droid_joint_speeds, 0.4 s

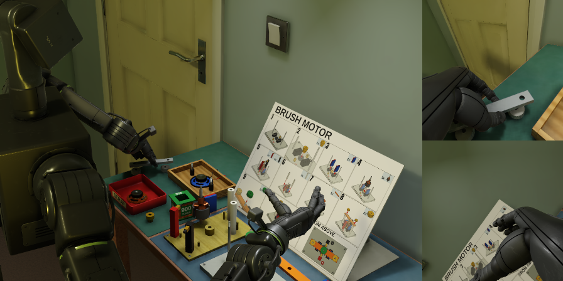R joints -6 53 -3 125 32 -6 117, 506 -220 250, 42 89 16, 90 -43 1, 81, tips 13 -10 103, 18 89 104, 3 90 105, -11 90 102, -24 88 86. L joints 64 82 -98 128 16 -76 153, 437 389 37, 48 -13 -87, -26 -97 0, 6, tips 13 -25 104, 15 -51 106, 6 -38 53, -8 -34 48, -18 -34 43. Torso joints 671. Base. Camera -99 -1059 884, 40 80 -45, 90 -45 0

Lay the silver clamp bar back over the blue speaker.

[0.00, 0.00, 0.00, 0.00, 0.00, 0.00, 0.00, 0.00, 0.000, 0.000, 0.000, 0.000, 0.000, 0.000, 0.000, 0.000, 0.000, 0.000, 0.000, 0.000, 0.000, 0.000, 0.000, 0.16, 0.14, 0.16, 0.09, 0.26, 0.36, -0.71, 1.00, 0.000, 0.000, 0.000, 0.000, 0.000, 0.000, 0.000, 0.000, 0.000, -0.002, -0.004, -0.004, 0.000, 0.000, 0.000, 0.000, 0.000, 0.000, 0.000]
